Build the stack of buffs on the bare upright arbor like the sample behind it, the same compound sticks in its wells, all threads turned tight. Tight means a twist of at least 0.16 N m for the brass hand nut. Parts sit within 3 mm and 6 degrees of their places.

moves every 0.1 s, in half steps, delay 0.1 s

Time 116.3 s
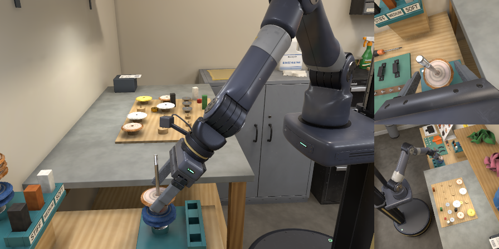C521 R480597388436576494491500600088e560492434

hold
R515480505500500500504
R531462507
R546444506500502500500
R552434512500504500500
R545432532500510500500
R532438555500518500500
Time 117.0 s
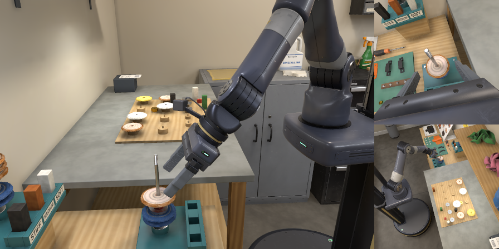C521 R489584390436576496493500600092e570480440

R507454578500522500500
R482474593500524500500
R463490602499526499500
R456498603500526500500
R455502602500524500500
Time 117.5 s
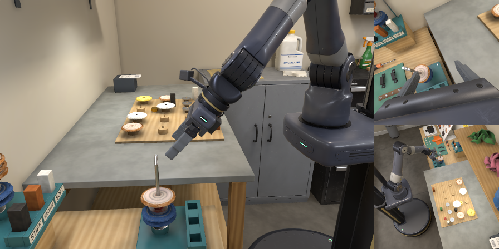C521 R487576409436577508512500599092e572474448

R452504601500524500500
R452504601500526500500
R452504601500526500500
R454504600501526501500
R454504600501526501500
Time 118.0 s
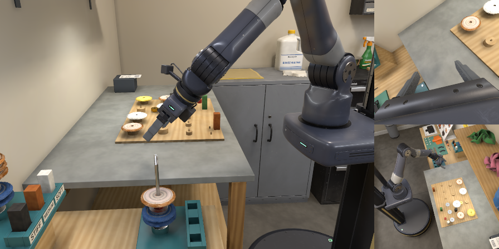C521 R473577439440577523537501593092e562476458

R454504600500526500500
R454502600500524500500
R455502599500524500500
R455506599501524501500
R457506595501524501500
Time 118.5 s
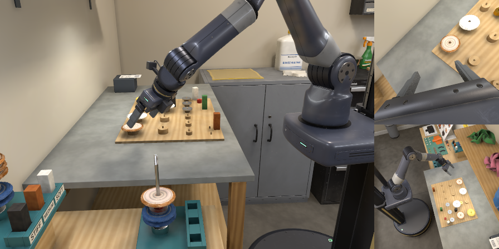C521 R460579466448577537558500582092e552481467

R460508586500522500500
R464512579500514500500
R468514568501508501500
R478516547
R488518528
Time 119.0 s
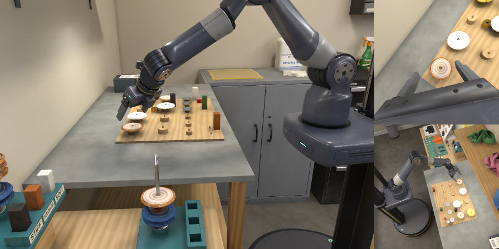C521 R449582487453577544569500572092e544488474

R495510513
R500502506500500500500
hold
hold
R503498500
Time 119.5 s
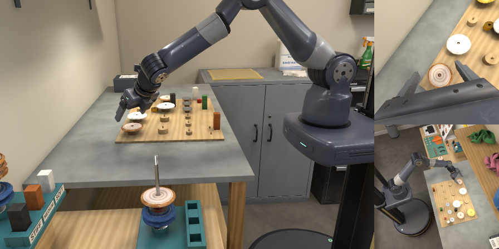C521 R448585489453577544569500572092e543489474

hold
R504498499
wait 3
R503514500
R503530500
R503536500
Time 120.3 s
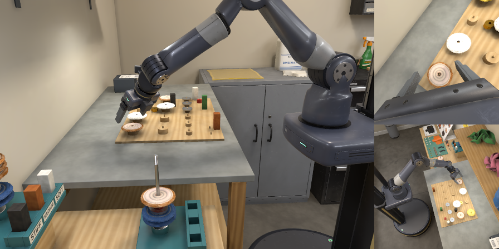C521 R448588489453577544569500572092e542490474

R503532500
R503524500
R503518500
hold
hold
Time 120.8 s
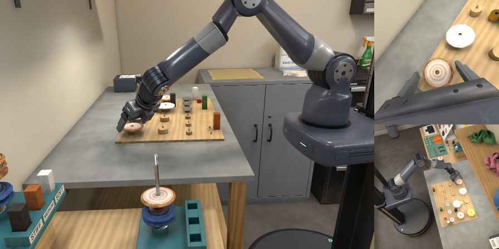C521 R449594488453577544569500572092e539493473

hold
R501498501500500500460
R501498501500500500460
R501500501500500500460
R501498501500500500460
R501498501500500500490
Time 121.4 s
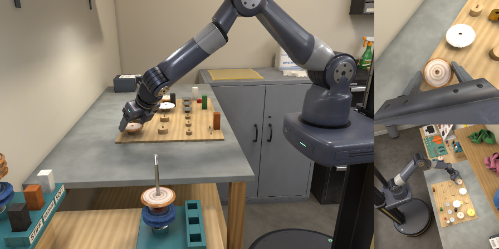C521 R448594488453577545569500572073e539493473

R503498500500500500490
R503498500499500501490
hold
R501498501500500500500
hold
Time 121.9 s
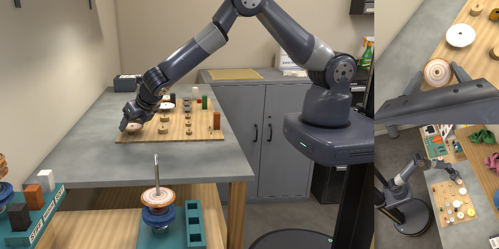C521 R448594488453577544569500572073e540493474

hold
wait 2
R501482501
R503464500
R506448489500498500500
R511440474500496500500
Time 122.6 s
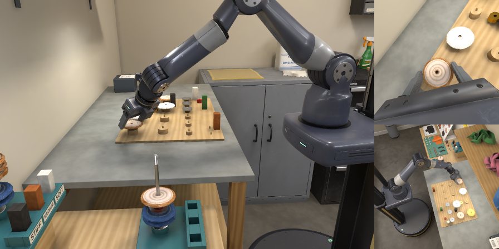C521 R449589488453577544569500573073e542490473

R519440444500488500500
R527446418500478500500
R531458404500472500500
R531466398500472500500
R532474397500472500500
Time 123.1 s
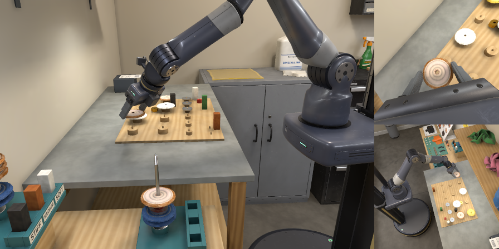C521 R455576469446576536555500583073e553480467

R532478397499472499500
R532482397499470499500
R532482397500470500500
R534482398499472501500
R534482398499472501500
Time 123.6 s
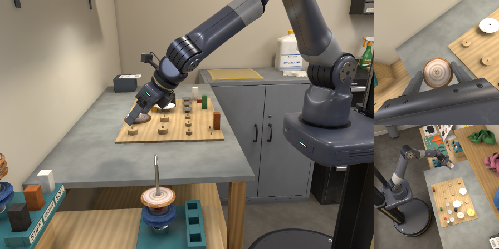C521 R463570440439576520531499595073e562475459

R534482395500472500500
R534482395499472499500
R532482397499472499500
R532484402500472500500
R531488406500474500500
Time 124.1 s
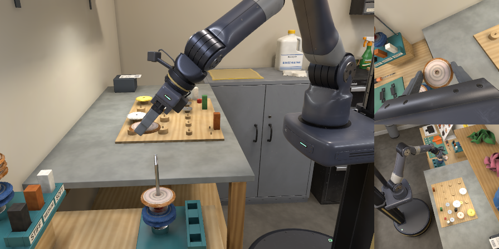C521 R472566411436577504506500600073e568475452

R530490412499478501500
R527496420499486501500
R523500433500492500500
R516508455
R511514476
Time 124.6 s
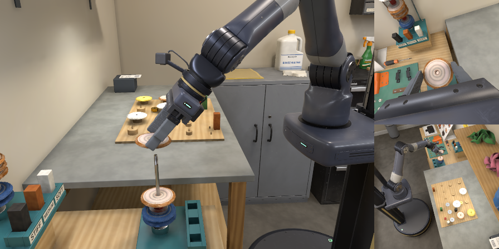C521 R479565390436577495491499600073e570477444

R505516493
R501518499
R501518501
R501516501
R503508503
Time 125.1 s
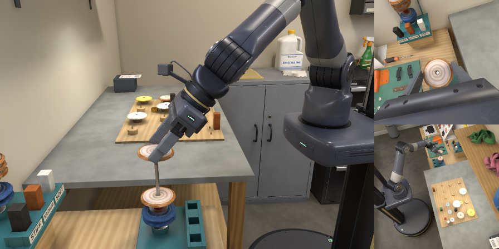C521 R480570387436577495491499600073e568480442

R503502503
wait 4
R501498504
hold
R501498504
hold
hold
R503520503
R503544503
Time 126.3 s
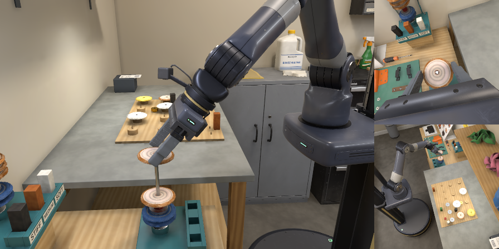C521 R480571388436577495491500600073e568480442

R503566503
R501574501499500499500
R501568501
R501552501
R501534501
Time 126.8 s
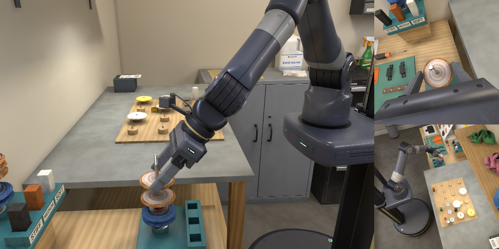C521 R480588388436577494491500600073e563487437

R501522501500500500515
R501510501
hold
hold
hold
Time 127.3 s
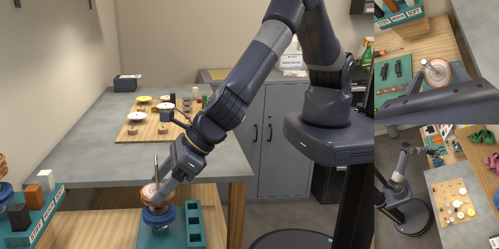C521 R480593388436577494491500600077e561490435

hold
hold
hold
R517480504500500500504
R532462508
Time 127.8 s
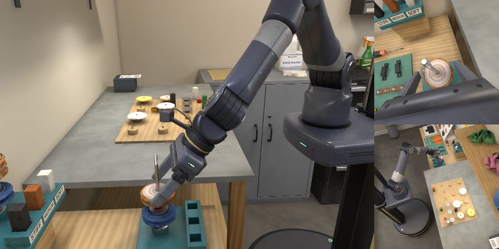C521 R481592388436577494491500600092e562489436

R542448521
R541446541500504500500
R530456571500510500500
R515472593500514500500
R503486606500520500500
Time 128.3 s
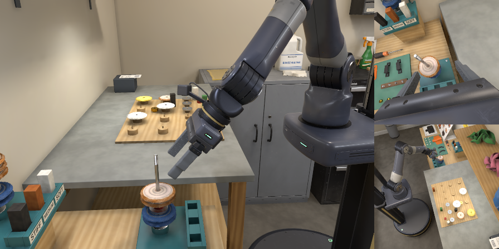C521 R489581402436577498497500600092e570476445

R496494610500524500500
R491498611500526500500
R490498613500526500500
R491498614500526500500
R491500614500524500500
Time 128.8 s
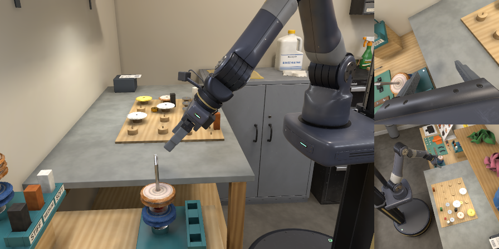C521 R487580431437577513520500598092e570471456

R490498613500524500500
R491498614500526500500
R493498613501526501500
R491500611503526500500
R491500611501526499500
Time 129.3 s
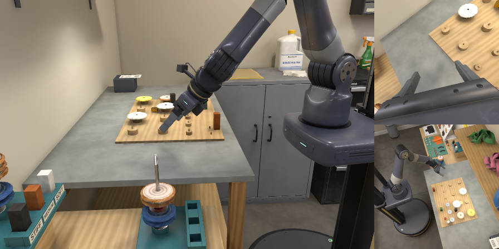C521 R484580459441576525540500592092e568469465

R493500610500526500500
R493498613500526500500
R491498611500524500500
R493498610500524500500
R494498612501526501500
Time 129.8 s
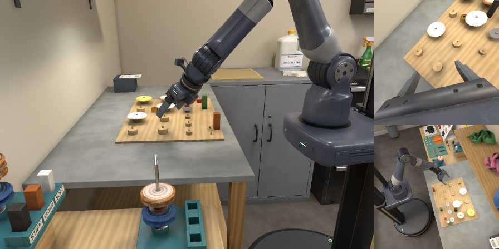C521 R481580492450577539562500578092e564469478

R493498610501526501500
R493498610500526500500
R493498610500526500500
R493500610503524500500
R491498609503524500500
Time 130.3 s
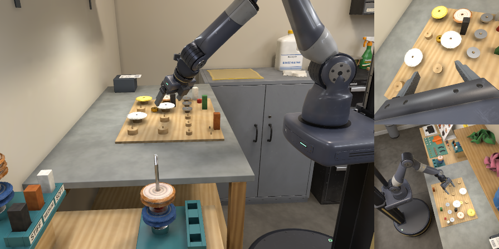C521 R478580521460577550579500562092e559472489

R494498612500526500500
R494498609500526500500
R493498607500524500500
R493498607501524501500
R496500607501524501500
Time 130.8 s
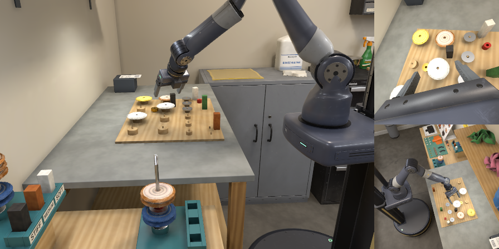C521 R476580551473577558591500542092e554479501

R494502603500522500500
R493504596500518500500
R494506587501512501500
R496510575501506501500
R496514552
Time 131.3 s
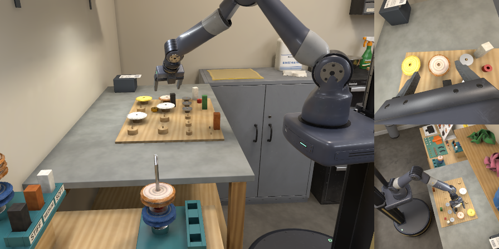C521 R474582576482577561596500528092e549488513

R497516530
R500510511
hold
R503498500
hold
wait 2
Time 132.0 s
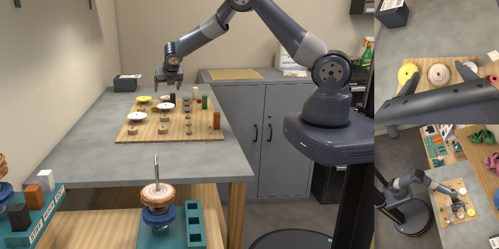C521 R473585580481577561596500529092e548490516

R502498496
hold
hold
hold
R500514500
R499530501
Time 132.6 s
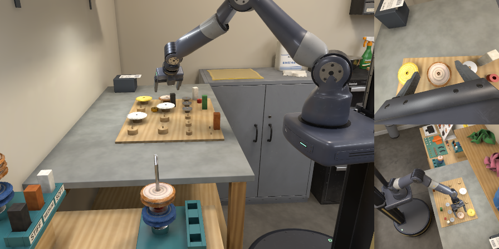C521 R473586580481577561596500528092e547491516

R499536501
R499530501
R500526500
R501518499
hold
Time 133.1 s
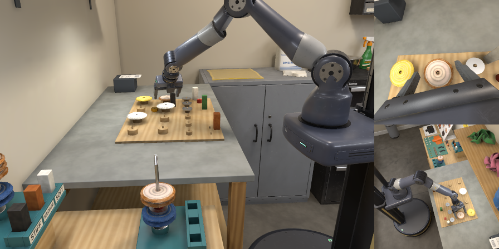C521 R472593580481577561596500529092e544495517

R501502499
hold
R503498500500500500460
R503498500500500500460
R503498500500500500460
R501498499500500500460
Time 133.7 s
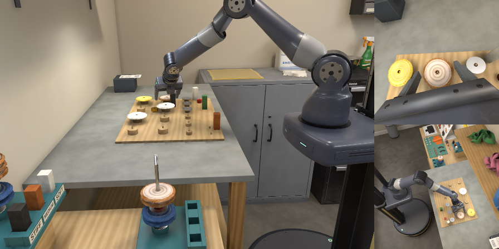C521 R472594580482577561596500528077e544495517

R501498499500500500460
R501498499500500500490
R503498500500500500490
R503498500500500500490
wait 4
R501482499
R501462499
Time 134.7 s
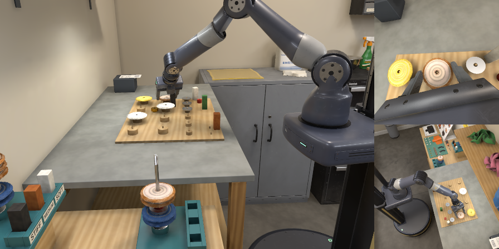C521 R472593580482577561596500529073e544495517

R502442490
R504430478500498500500
R504428448500490500500
R503434421500484500500
R504450401500480500500
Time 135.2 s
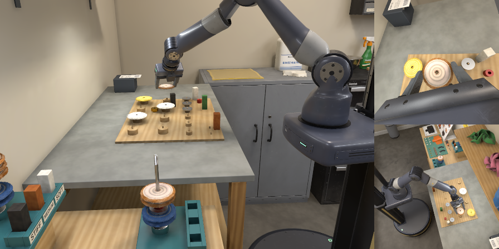C521 R473578572479577560594500533073e550486512

R503464394500476500500
R503476391500474500500
R504482390500474500500
R503488388500476500500
R503492388499476499500
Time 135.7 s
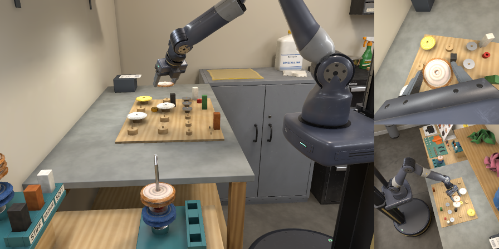C521 R473570540464576554583500555073e560472496

R504494390499474499500
R504494390499474501500
R505494387499476501500
R505494387500476500500
R503494388500474500500
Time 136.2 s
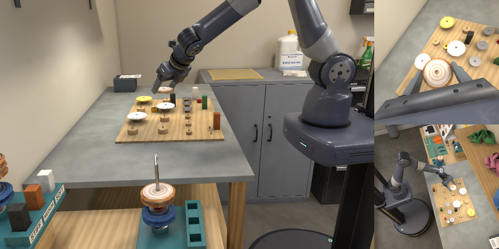C521 R474568512454576545570500571073e566468487

R503494388499474499500
R503494388499474499500
R505494387500474500500
R505494387499474501500
R504494390499476501500
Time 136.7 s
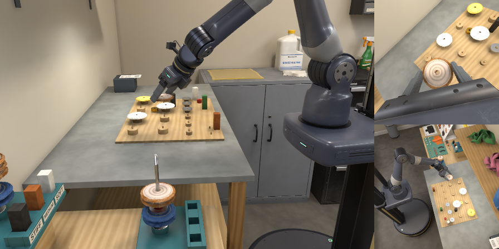C521 R475567478444576532549500587073e571466475

R504494390499476499500
R505494387499474499500
R505494387500474500500
R505494387499474501500
R505494387499474501500
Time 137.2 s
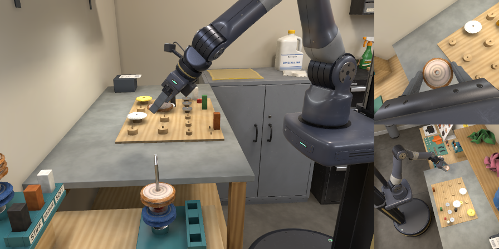C521 R477565447438576518527500596073e572467466

R506492388500474500500
R506492388500474500500
R506494388499474499500
R504494390497476500500
R506494391499476501500
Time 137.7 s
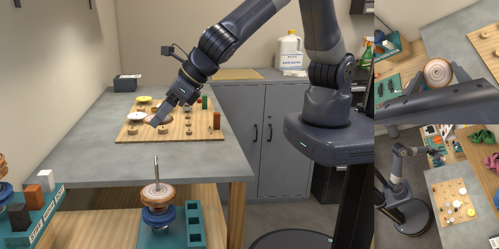C521 R478564420436577505506500600073e572469458

R507496398500478500500
R507498404500484500500
R503502415499490501500
R504508428
R503514451
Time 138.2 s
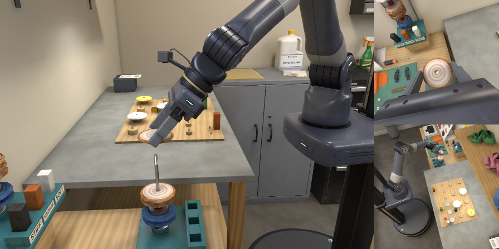C521 R479565393436577495492500600073e571475448

R503516470
R502518490
R501518499
R501518501500498500500
R501516501
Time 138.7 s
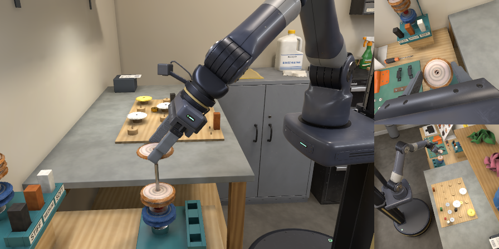C521 R480570387436576494491500600073e568479442

hold
R501504501
hold
hold
R501516501
R501536501
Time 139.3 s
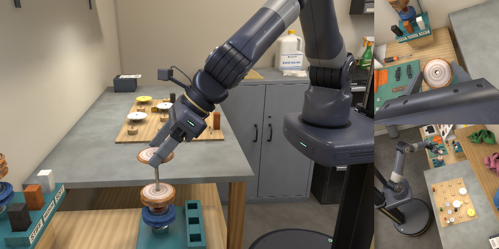C521 R480572387436576494491500600073e568481441

R501556501
R501566501
R500562500
R501546499
R501528499
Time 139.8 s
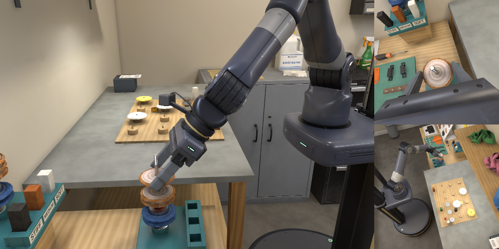C521 R480587387436577495491499600073e563488436

R501520499499500499515
hold
R501500501
R501496504
hold
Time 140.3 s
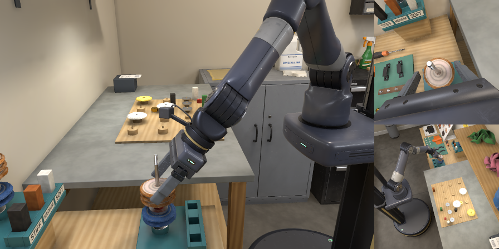C521 R480591387436577495491500600088e562489436

hold
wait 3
R501498504
hold
R501498504
hold
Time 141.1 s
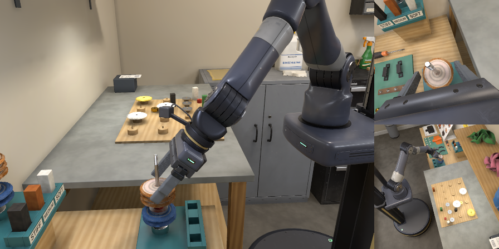C521 R480591388436577495491500600088e562489436

hold
R514480503
R528464510
R538458533
R536462559500504500469
R526474585500510500500
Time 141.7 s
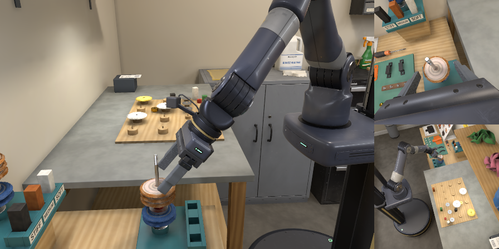C521 R485584392436577495492500600088e568480441

R517486598500516500500
R511494607500522500500
R508496609500524500500
R507498613500524500500
R507500613500524500500
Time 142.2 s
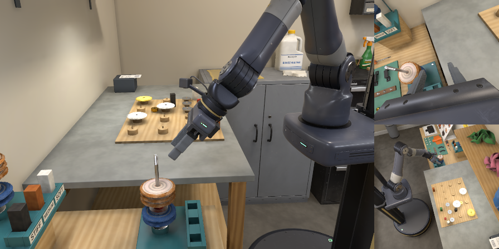C521 R489581419436577505509500600057e571472453

R507500611500526500500
R507500611500526500500
R507500613501524499500
R507498611501524499500
R507500611501526501500
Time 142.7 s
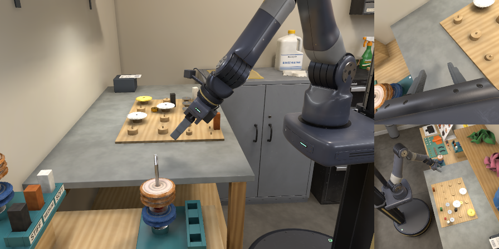C521 R490582449439577520531500595057e571468464

R507500611501526501500
R508500612500524500500
R508500609500524500500
R508498609500526500500
R508498609500524500500
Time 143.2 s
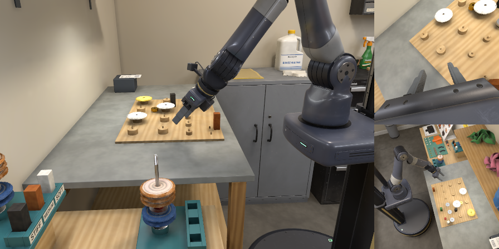C521 R492582479445577533552501585057e570467474

R508500609500524500500
R508500609501524499500
R508500609503526500500
R508500609501526501500
R508500606500524500500
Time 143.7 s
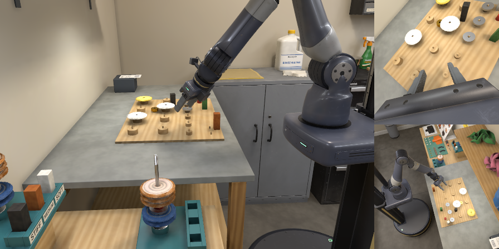C521 R493582508454577545570500571057e568467485

R508500606500524500500
R509502601500522500500
R508504594500518500500
R506508587503512500500
R506512574503506500500
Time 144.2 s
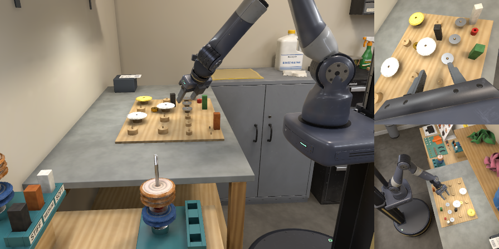C521 R495583533463577552582500557057e566469494

R504516551
R503514530500502500500
R501510513
hold
hold
